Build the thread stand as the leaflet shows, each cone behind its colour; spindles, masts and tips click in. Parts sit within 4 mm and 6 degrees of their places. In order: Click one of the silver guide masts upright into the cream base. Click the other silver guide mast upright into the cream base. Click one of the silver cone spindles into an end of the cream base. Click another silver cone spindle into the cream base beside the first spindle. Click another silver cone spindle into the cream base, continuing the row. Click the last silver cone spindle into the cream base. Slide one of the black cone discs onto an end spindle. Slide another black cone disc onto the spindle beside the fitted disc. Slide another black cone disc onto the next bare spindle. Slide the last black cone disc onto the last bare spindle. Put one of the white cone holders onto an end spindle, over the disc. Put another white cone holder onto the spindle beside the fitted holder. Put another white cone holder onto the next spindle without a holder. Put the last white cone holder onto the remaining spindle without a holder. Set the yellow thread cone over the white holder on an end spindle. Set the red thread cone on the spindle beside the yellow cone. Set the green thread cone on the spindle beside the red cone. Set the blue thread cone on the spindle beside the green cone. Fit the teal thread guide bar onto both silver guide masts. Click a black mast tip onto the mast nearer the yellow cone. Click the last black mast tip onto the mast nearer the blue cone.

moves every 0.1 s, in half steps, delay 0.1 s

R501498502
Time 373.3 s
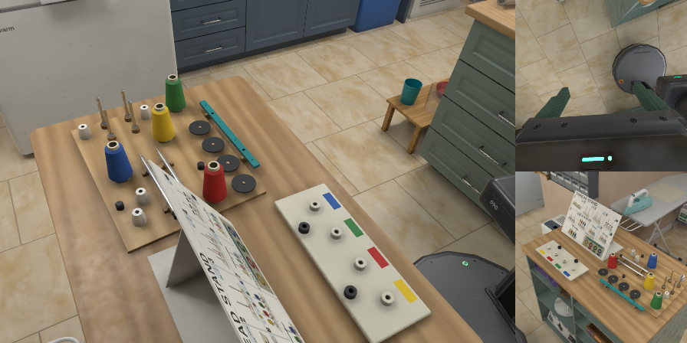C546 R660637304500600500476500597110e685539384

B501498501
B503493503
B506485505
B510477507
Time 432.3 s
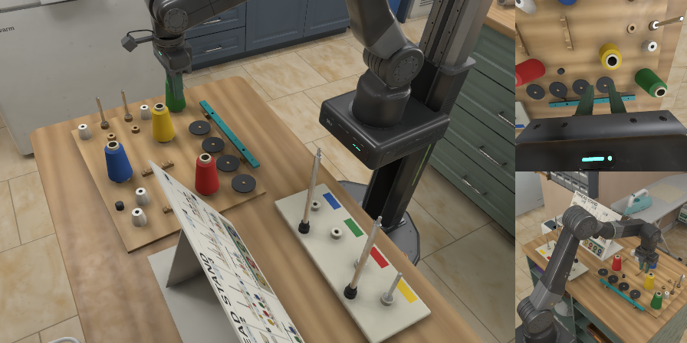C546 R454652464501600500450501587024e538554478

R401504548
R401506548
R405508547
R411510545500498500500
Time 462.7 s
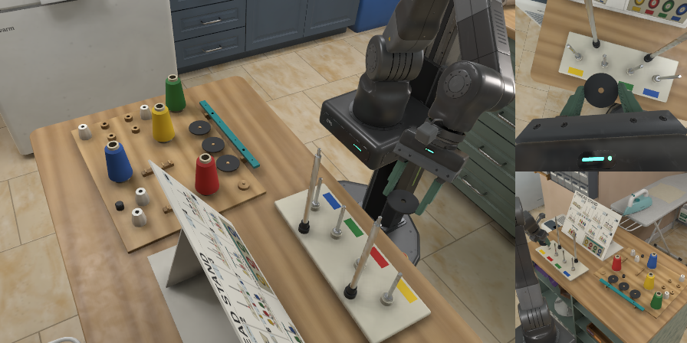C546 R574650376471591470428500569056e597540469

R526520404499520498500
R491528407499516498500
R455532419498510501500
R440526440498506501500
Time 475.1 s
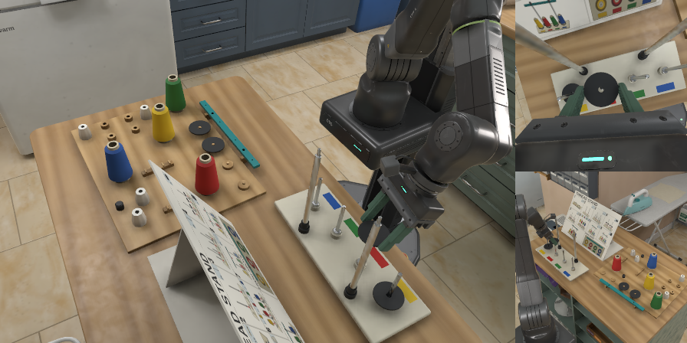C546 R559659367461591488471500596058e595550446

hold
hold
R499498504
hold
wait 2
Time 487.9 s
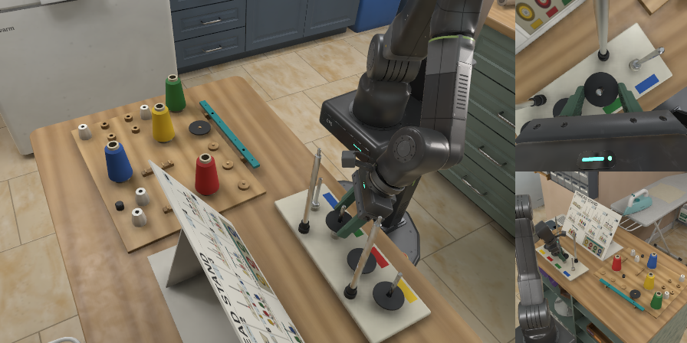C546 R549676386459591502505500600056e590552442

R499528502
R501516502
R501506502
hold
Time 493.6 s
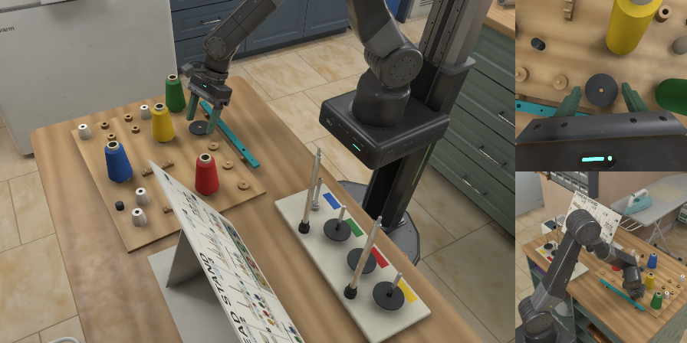C546 R467684471472591470428501569069e537553486

R504504501
hold
hold
R500498500500500500480
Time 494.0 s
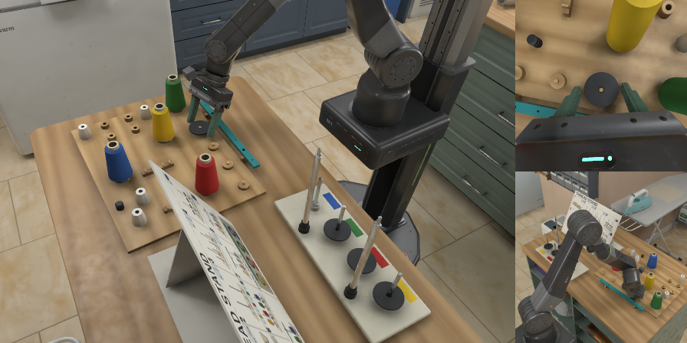C546 R468686471472591470428500569069e536554486

hold
hold
hold
R502496499
R504484499
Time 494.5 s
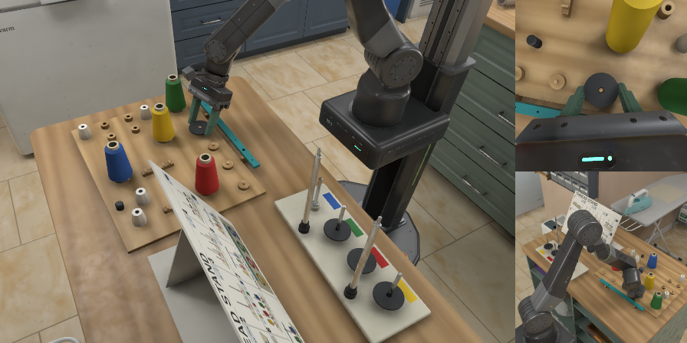C546 R468686471472591470428500569056e536554486

R509470494500498500500
R531456475500486500500
R552450455500476500500
R565450441500470500500
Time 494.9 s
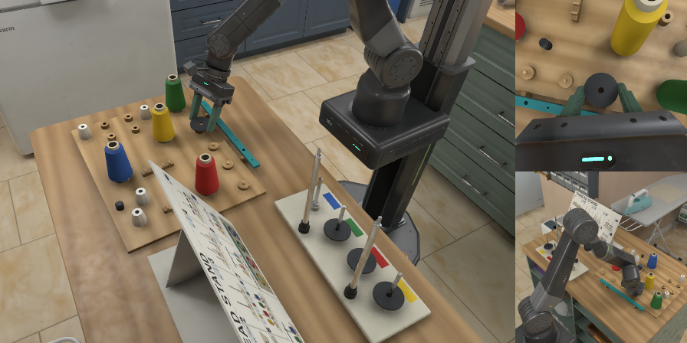C546 R470680469473591469425500566056e541551486

R570454436500466500500
R573458433500464500500
R575460432499464498500
R573464434498464499500
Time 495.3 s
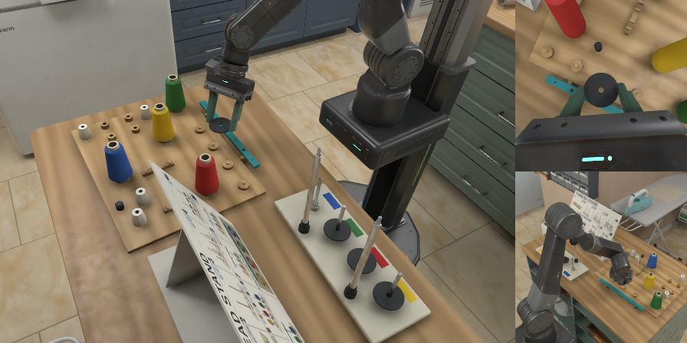C546 R485670455481591464411499545056e555544484

R573466434498464499500
R573468434500464500500
R573470434500464500500
R573472434499464498500
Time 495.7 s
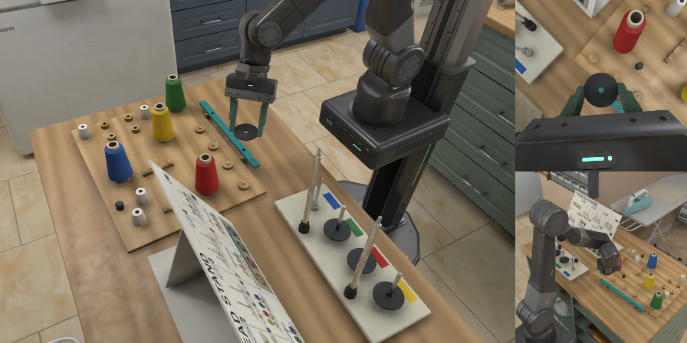C546 R501663440492591460402500519056e566541483

R571472435499464498500
R571476435498464499500
R572478437498464501500
R572482437500466500500
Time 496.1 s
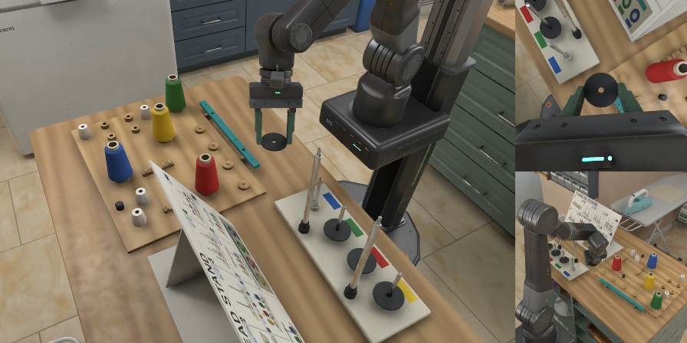C546 R517657425504591459400500492056e574539482

R574486436499466498500
R572496437499464498500
R565508443499468498500
R545518461498478501500
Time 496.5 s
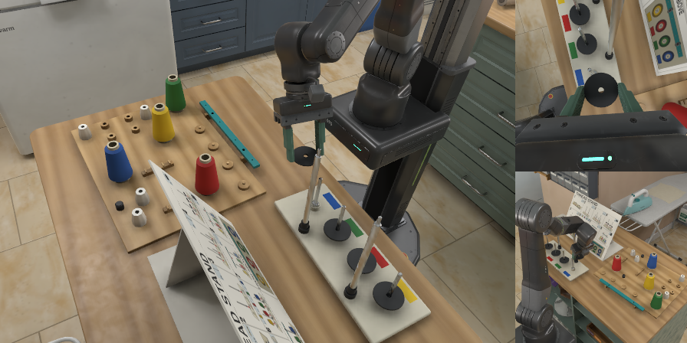C546 R533654411515591462406501465056e578539479

R524522481498488501500
R509516494
hold
hold
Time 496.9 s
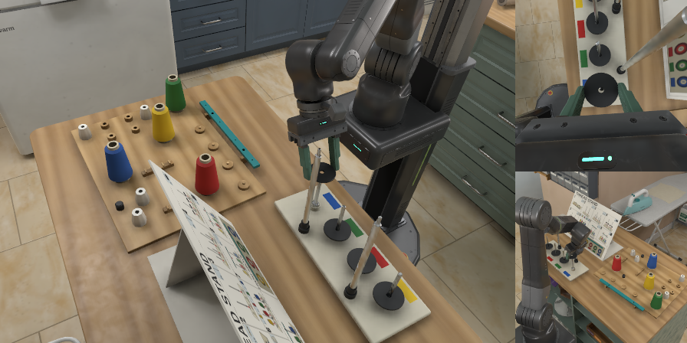C546 R539658405519591463411500455056e577540474

hold
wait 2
R499500504
hold
hold
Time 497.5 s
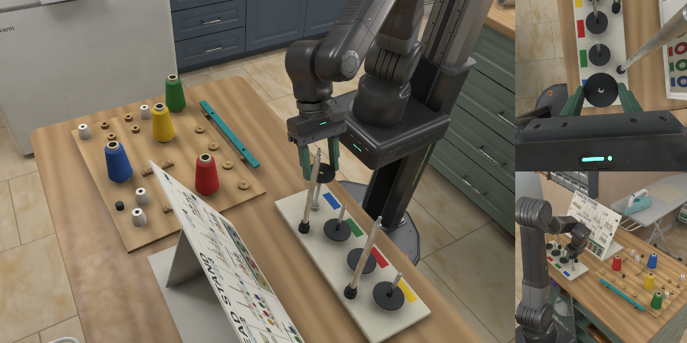C546 R539659405519591463411500455056e577540474

hold
R500508500500498500500
R500516500
R500518500
R502520499
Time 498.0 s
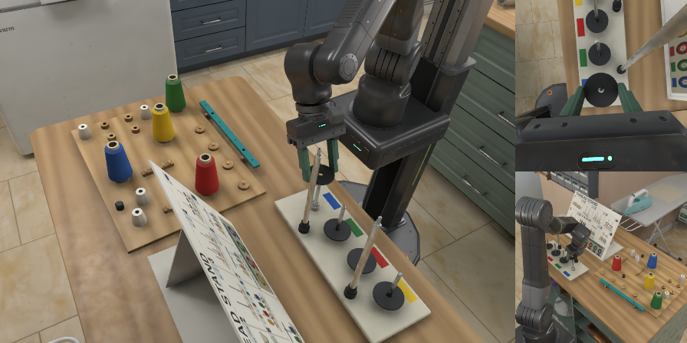C546 R539660405519591463411500454056e576541472

R502532501
R501548502
R501558502
R501558502
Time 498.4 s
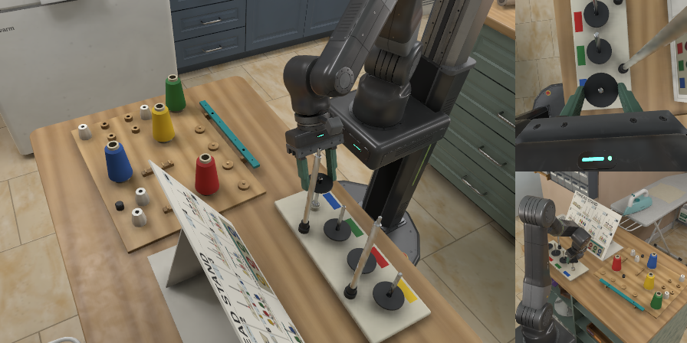C546 R539668405519591463411500454056e572543467

R501552502
R501542502
R501528502
R501516502
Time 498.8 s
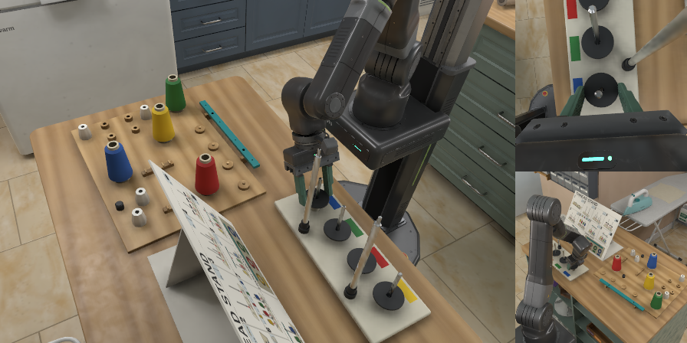C546 R539680405519591463411500454056e567547459

R501506502
hold
hold
R501498502500500500512
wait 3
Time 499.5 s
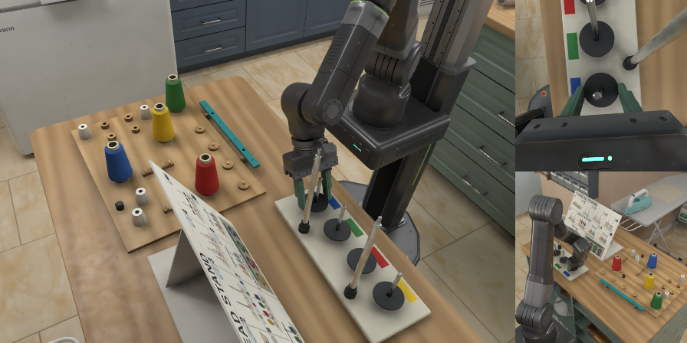C546 R539682405519591464411500454056e565548458

hold
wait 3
R501498502
R501496502
R501488502
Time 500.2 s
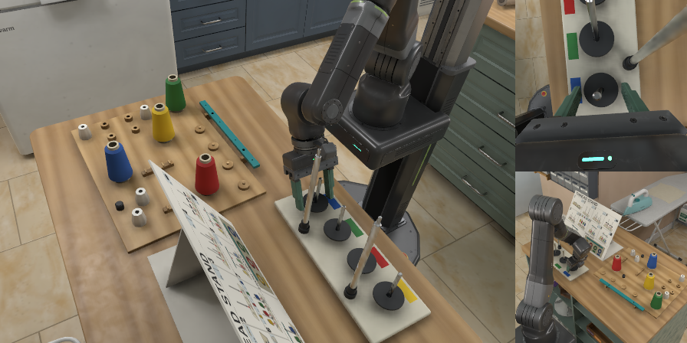C546 R539682405519591464411500454068e566548458

R502476501
R503456503
R502432508
R489416507502504501500
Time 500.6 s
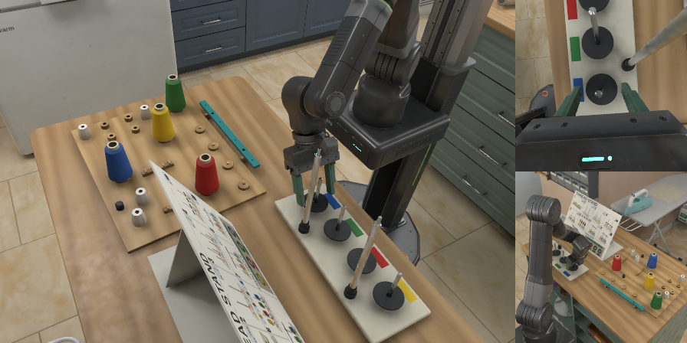C546 R539676405519591464411500454068e568546462

R470410504504508501500
R446422498504510501500
R420442495507512502500
R404464491509512502500
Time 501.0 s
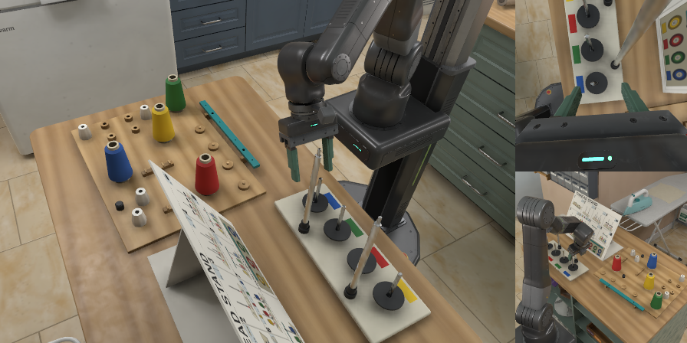C546 R533658406517592465409501459068e574541472

R399482488507514502500
R397494487507514502500
R397502487507514502500
R397510487507514502500
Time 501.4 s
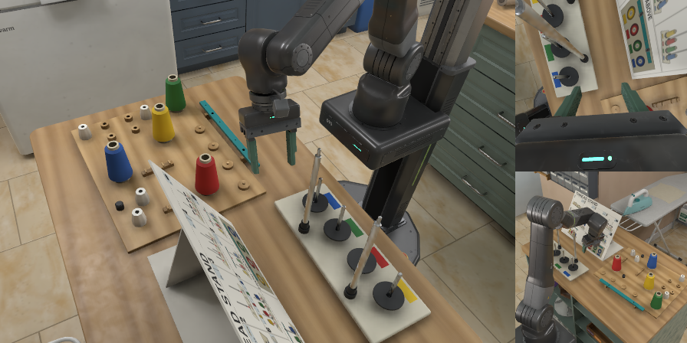C546 R510653403512594469405502468068e565545467

R399516486507514502500
R399518486507512502500
R401522487507512504500
R403524487505514505500
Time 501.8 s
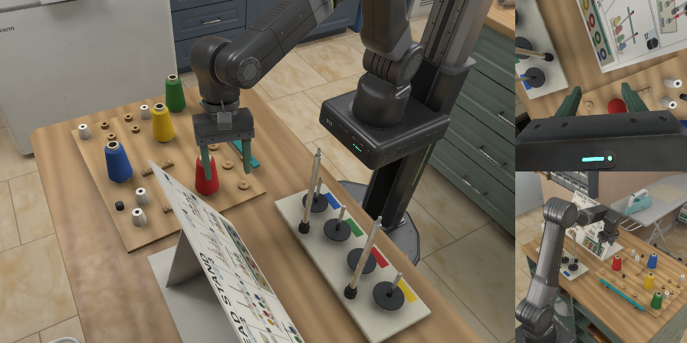C546 R487656400509596474402503478068e551554459

R403526487505514503500
R403530487507512502500
R403532485507512502500
R405534486505512503500
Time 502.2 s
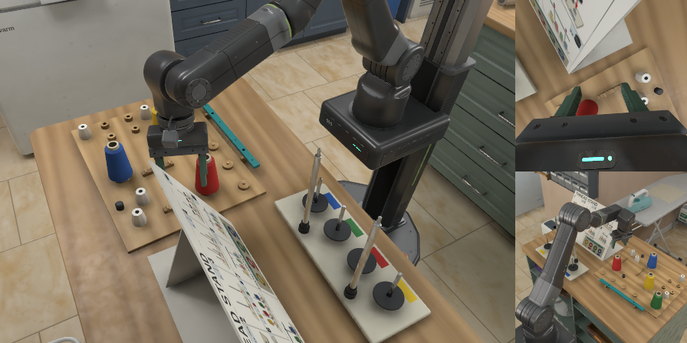C546 R465663397505597478401502488068e537566451

R410536487505512503500
R425532489505510503500
R448526493503506503500
R474516497
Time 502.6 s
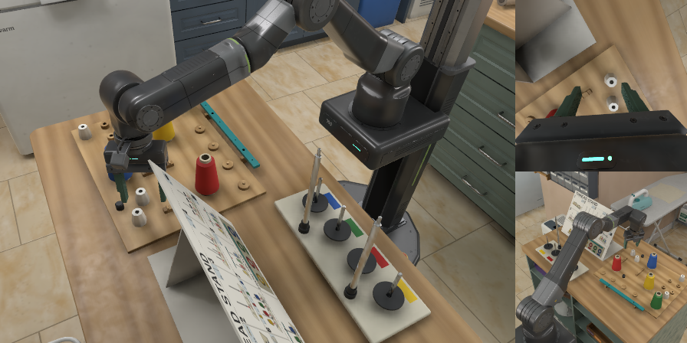C546 R445670394502598482400502496068e523584445

R492504500
hold
hold
hold
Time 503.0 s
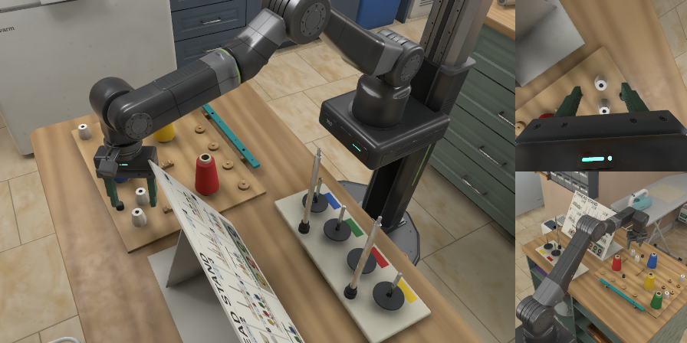C546 R442673393501598483400500497068e521588444

hold
hold
R502498499
hold
R502498501
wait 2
R502512501500502500476
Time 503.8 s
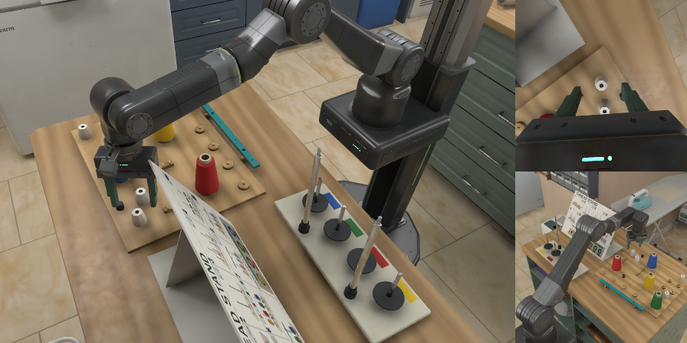C546 R442673393501598483400500497068e521587444

R502528501
R501546502
R501554502
R501548502
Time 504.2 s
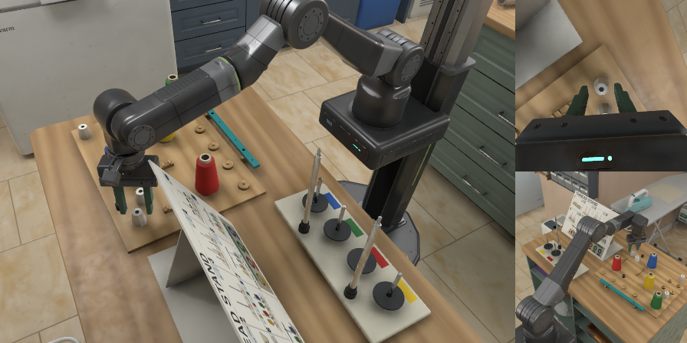C546 R442680393501599483400501498044e520590443

R502532501
R502516501
hold
hold
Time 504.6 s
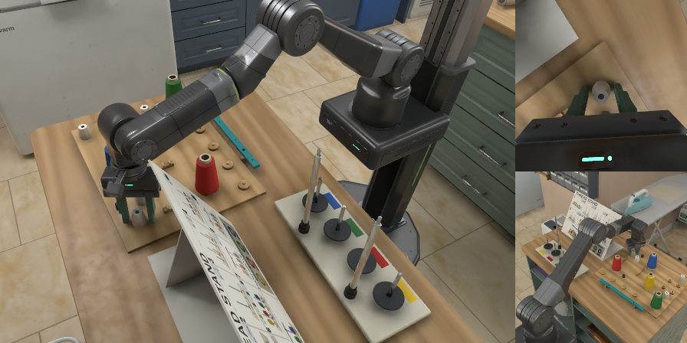C546 R442687393501599483400501498044e519593442

hold
R502498501501500502480
hold
hold
hold
